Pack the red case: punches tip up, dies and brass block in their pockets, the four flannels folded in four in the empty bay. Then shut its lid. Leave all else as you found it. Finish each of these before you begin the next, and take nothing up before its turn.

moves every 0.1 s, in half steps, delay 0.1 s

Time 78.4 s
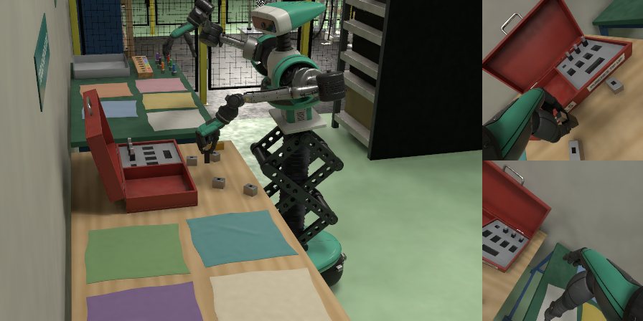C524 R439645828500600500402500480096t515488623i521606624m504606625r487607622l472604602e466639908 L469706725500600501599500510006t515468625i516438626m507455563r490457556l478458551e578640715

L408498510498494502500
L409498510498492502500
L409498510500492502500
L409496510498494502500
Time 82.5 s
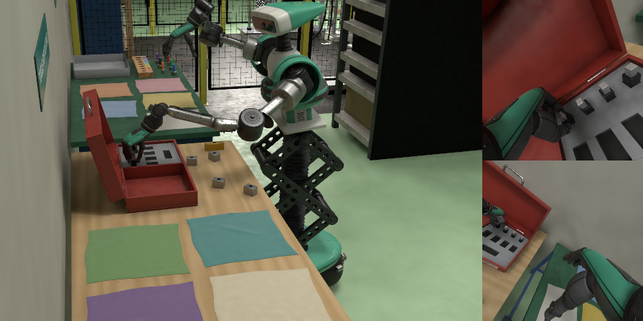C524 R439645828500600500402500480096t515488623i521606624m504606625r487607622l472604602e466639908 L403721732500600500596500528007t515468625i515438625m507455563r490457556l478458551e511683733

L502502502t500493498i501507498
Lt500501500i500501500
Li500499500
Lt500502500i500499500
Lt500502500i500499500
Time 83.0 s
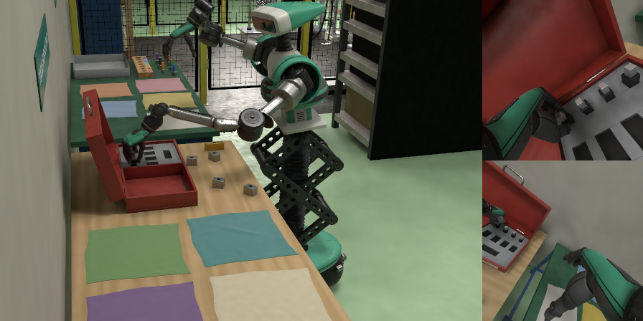C524 R439645828500600500402500480096t515488623i521606624m504606625r487607622l472604602e466639908 L403721732500600500596500528009t515469625i515437626m507455563r490457556l478458551e511684733

Lt500503500i500498500
Lt500508500i500492500m500502503r500501502l501502502
Lt500511500i500487499m500503505r500502506l500501503
Li500491500m500501509r500501505l501502506
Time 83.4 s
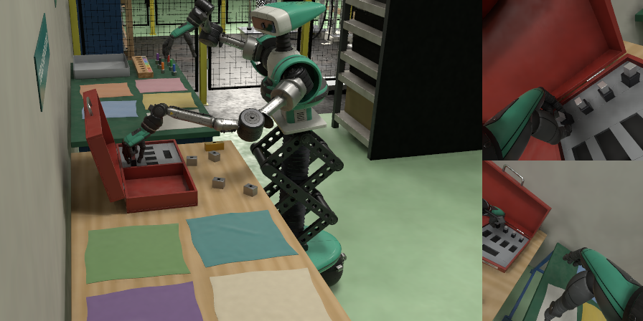C524 R439645828500600500402500480096t515488623i521606624m504606625r487607622l472604602e466639908 L403721732500600500596500528014t515473625i515433626m507456564r490457557l478458551e511684733

Li500496500r500501503l500501504
Lr500500502
Lm499499503r500500502l500500502
Lm499499504r500500502
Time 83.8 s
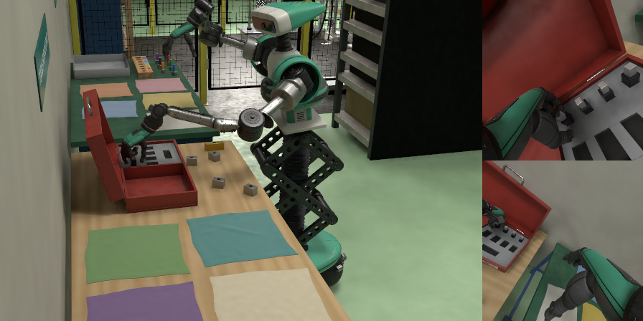C524 R439645828500600500402500480096t515488623i521606624m504606625r487607622l472604602e466639908 L403721732500600500596500528026t515482625i515425626m507457572r490459562l478460556e511684733

Lr500500502
Lm500500501r500500502l500500501
Lm500500499
Lr500501501
L500496500r500501501l501501501
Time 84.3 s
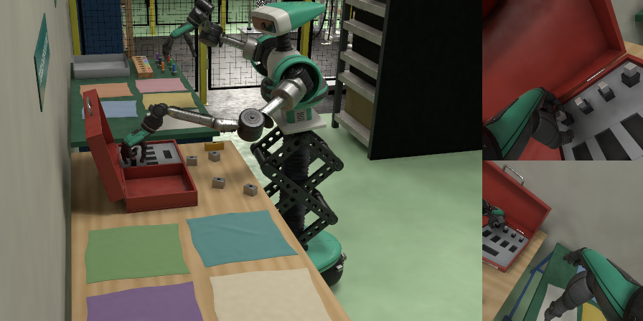C524 R439645828500600500402500480096t515488623i521606624m504606625r487607622l472604602e466639908 L403721732500600500596500528027t515482625i515425626m506456575r490459565l478460559e511684733

L500478500500502500500
L502456500
L511434505500504500500
L520428511500508498500
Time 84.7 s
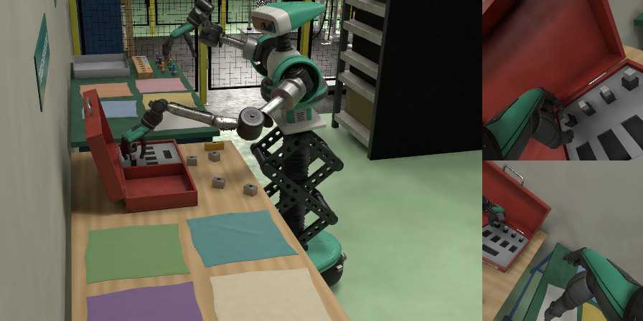C524 R439645828500600500402500480096t515488623i521606624m504606625r487607622l472604602e466639908 L403717732500600500596500527027t515482625i515425626m506456574r490460566l479461560e511682732

L524446512500520500500
L524476514500532500500
L527498514500538500500
L532502520500538500500e527500480
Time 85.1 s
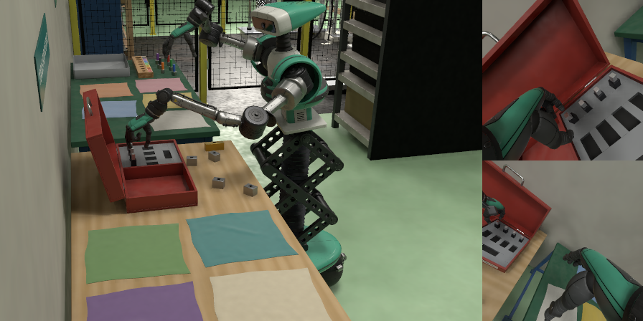C524 R439645828500600500402500480096t515488623i521606624m504606625r487607622l472604602e466639908 L408707735500600500599500511027t515482625i515425626m506456574r490460566l479461560e513680729

L538502521500538500500
L540502521500538498500
L538502521500540498500
L538504521500540500500
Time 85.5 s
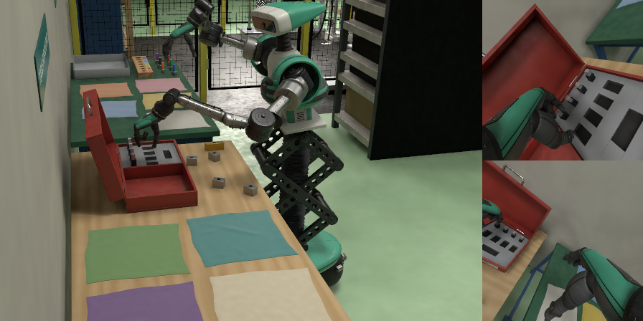C524 R439645828500600500402500480096t515488623i521606624m504606625r487607622l472604602e466639908 L416708739500600499599500484027t515482625i515425626m506456574r490460566l479461560e519680725

L538504521502538500500
L540504523502538500500
L540502521500538498500
L540502521500538498500
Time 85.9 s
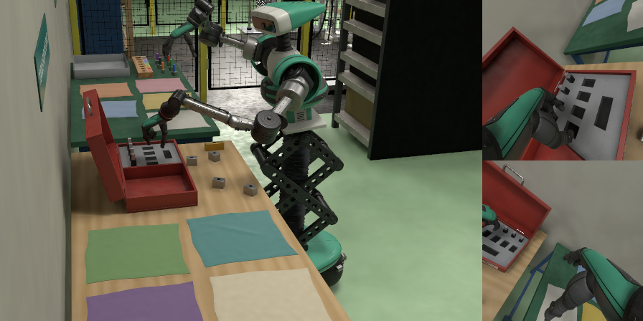C524 R439645828500600500402500480096t515488623i521606624m504606625r487607622l472604602e466639908 L422708743500600499592500461027t515482625i515425626m506456574r490460566l479461560e524681723

L538504521500538498500
L538504523502540500500
L538502523502540500500
L540504521500538498500
